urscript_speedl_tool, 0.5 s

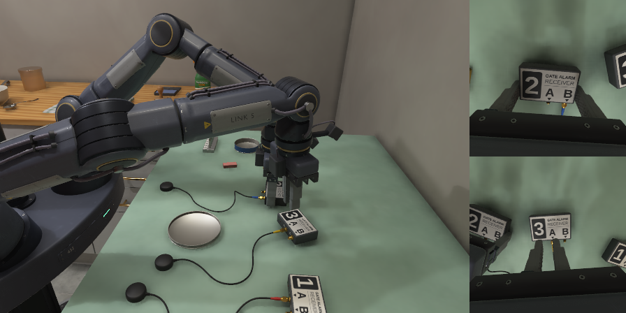R 124 385 545, 7 100 3, 36 0 -93, 15. L 99 449 677, 0 100 0, -13 0 -99, 84. Camera 467, 0 46 89, 100 -1 0

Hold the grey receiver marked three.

speedl(in_tool([0.000, 0.001, -0.001, 0.00, 0.01, 0.00]), a=5) # right
rq_move(55) # right
speedl(in_tool([0.001, 0.001, 0.000, 0.00, 0.00, 0.00]), a=5) # left
rq_move(25) # left
